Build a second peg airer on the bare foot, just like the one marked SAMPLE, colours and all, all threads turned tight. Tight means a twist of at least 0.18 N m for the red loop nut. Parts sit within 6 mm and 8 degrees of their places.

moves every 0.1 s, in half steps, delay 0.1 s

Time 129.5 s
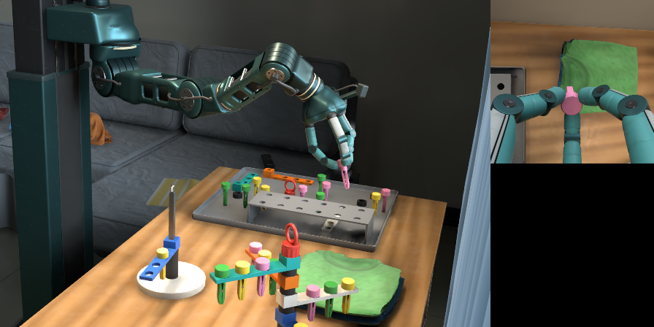C519 R556614601540587471427511433018t500483652i514508652m484509652e481596649

R427482417499518498500
R421488421502518499500
R416492425502518499500
R412500430501518502500
R409506435501518502500
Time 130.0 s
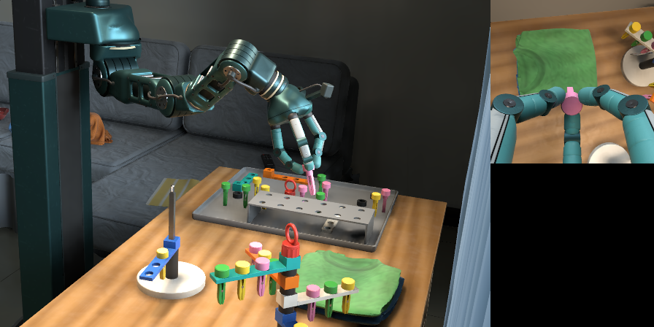C519 R535610579537586465417513446018t500483652i514508652m484509652e469593640

R406512442505518504500
R404516446509520506500
R402520453512518506500
R401526458512518506500
R399530462515518507500
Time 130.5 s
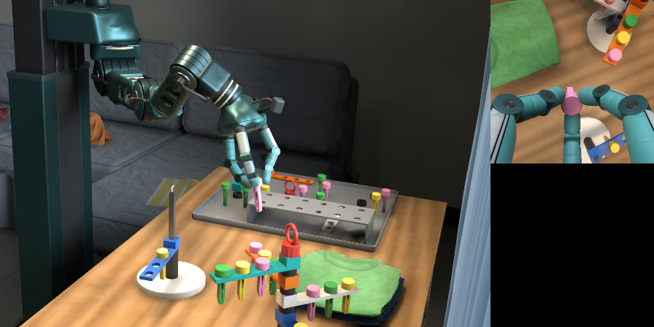C519 R509614565527590466409513461018t500483652i514508652m484509652e456594633

R398534468515518507500
R398536475514518505500
R399540480514518505500
R397540483514516505500
R400542488514516505500i491495496m510493495
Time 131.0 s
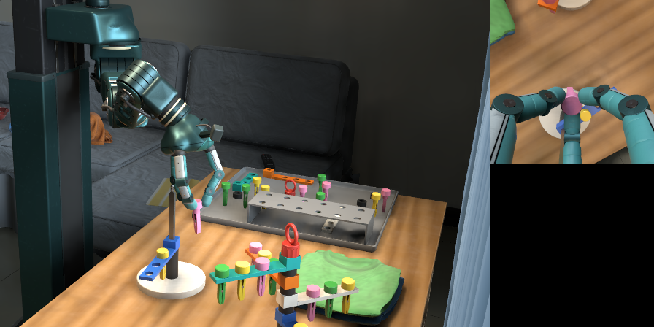C519 R482624557518595474403512478018t500483652i514508652m484509652e442598628

R413538492514516505500m510493495
R432528495511512505500m510493494
R462514498m510493494
Rm510493495
R503500500500502500500m510493495
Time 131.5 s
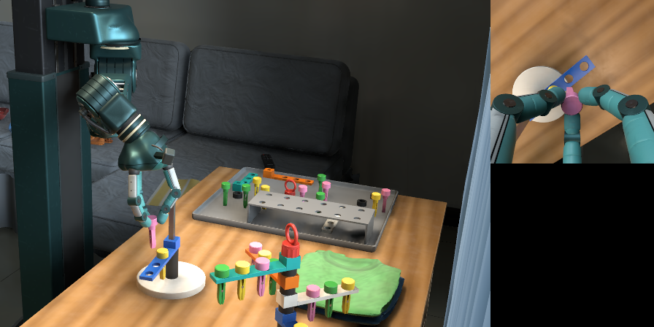C519 R464632556513597481401511489018t500483652i514508652m484509652e432602626

R503500500m510493495
R500500500500500500500m510493495
Rm510492495
Rm510492495
R501500502499500498500m510492494
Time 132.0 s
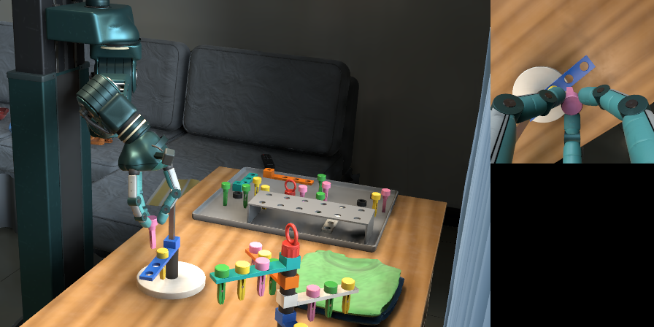C519 R464632556513597481401511489018t500483652i514508652m484509652e432602626

R502506499492500496500m510492494
R500514497486500495500m510492494
R500522497489500495500m510493495
R502528499m510493495
R504532499m510492495
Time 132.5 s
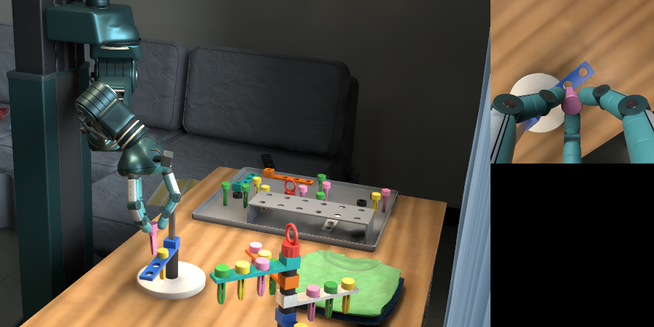C519 R464635555516595474402513489018t500483652i514508652m484509652e431611627

R504532499m510492494
R504536499m510492494
R503538498m510492494
R503542498m510492494
R504544499t500509496m510492495
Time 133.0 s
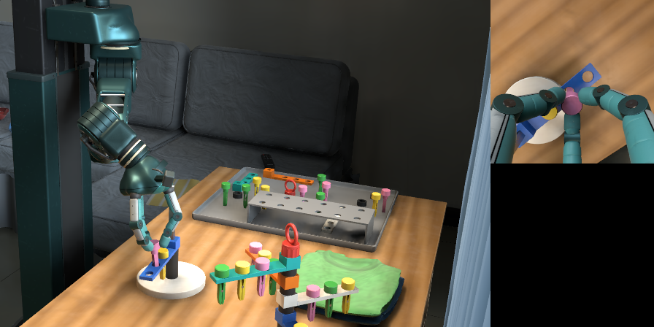C519 R465645555516595474402514489018t500483652i514508652m484509652e432617628

R503530500m510492495
Rm510492495
Rm510492494
Rm510492494
Rt500507497i493496497m508494496
R500500500t500502499i498499499m503498499
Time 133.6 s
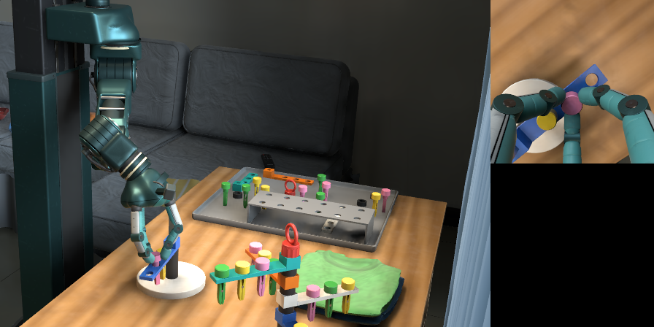C519 R466650555516595474402513489018t500483652i514508652m484509652e432621629

R500502500t500499500i501500500m499500500
Rt500499500i501501500m499501500
R500500500t500498500i501501500m498501500
R500496500t500498500i502501500m498501500
R500488500t500494500i505503500m496503500
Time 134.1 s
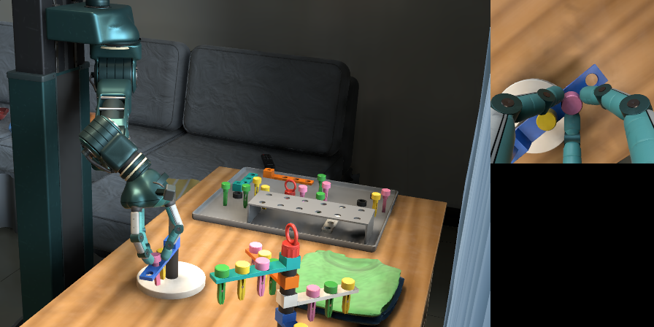C519 R466650555516595474402513489023t500481653i516509652m482510653e432621629

R498466501t500493500i506504500m495503500
R498446501498500501500t500495500
R509428496490492503500i503502500m498501500
R526426491477484506500
R542446487464474511500
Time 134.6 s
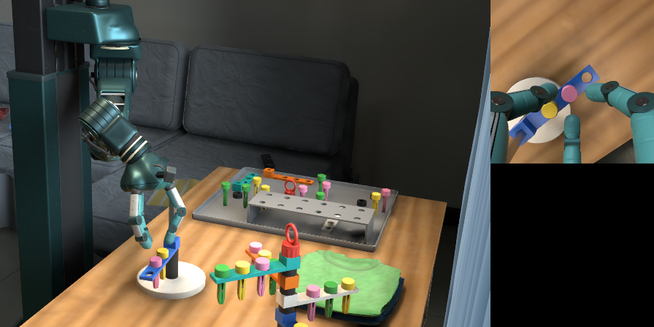C519 R466639554516595471402512486036t500474653i522513652m477513653e432615628

R554470483453466514500
R561480485449460515500
R565478490449460515500
R566474496450460516500
R570472501449460518500
